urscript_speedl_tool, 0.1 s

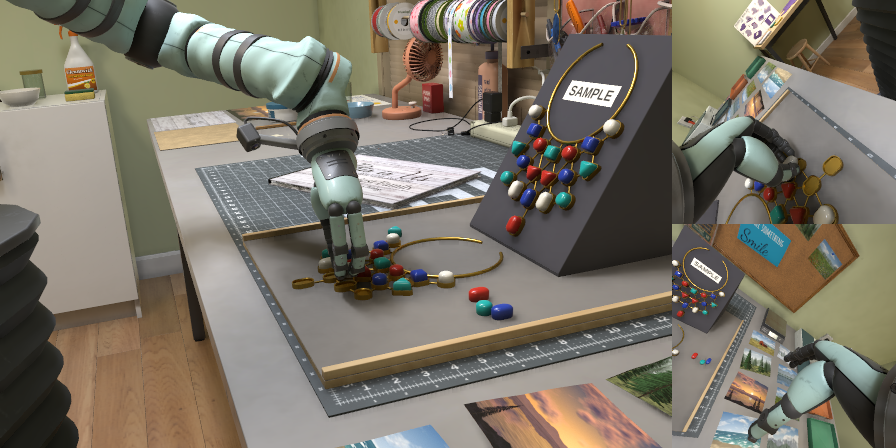R 23 -39 451, 0 100 0, 100 0 -10, 81, tips 13 -10 103, 18 89 104, 3 90 105. L -13 248 649, 0 100 0, -31 0 95, 9, tips 13 -29 104, 18 -50 105, 4 -50 105. Camera 286, -2 30 95, 100 7 0

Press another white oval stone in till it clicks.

speedl(in_tool([0.000, 0.000, 0.000, 0.00, 0.00, 0.00]), a=5) # right
rq_move(0) # right
set_thumb([0.000, 0.000, 0.000]) # right
set_index([0.000, 0.000, 0.000]) # right
set_middle([0.000, 0.000, 0.000]) # right
speedl(in_tool([0.003, 0.000, 0.032, 0.00, 0.00, 0.04]), a=5) # left
rq_move(255) # left
set_thumb([0.000, 0.000, 0.000]) # left
set_index([0.000, 0.000, 0.000]) # left
set_middle([0.000, 0.000, 0.000]) # left
